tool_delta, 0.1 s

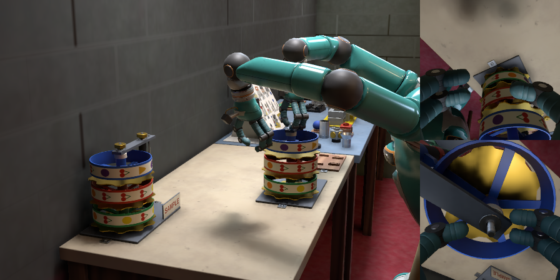R 241 381 1647, -3 100 -2, 31 -1 -95, 42, tips 0 -31 130, 12 28 131, -12 28 131. L 118 394 1478, 21 96 16, -58 0 81, 41, tips 0 29 130, 12 -28 131, -12 -28 131. Base. Camera 597, 0 24 97, 100 1 0

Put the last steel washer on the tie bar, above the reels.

R500499492500500500498t500501500i500500500m500500500 L500500500500500500501t500500500i500500500m500499500
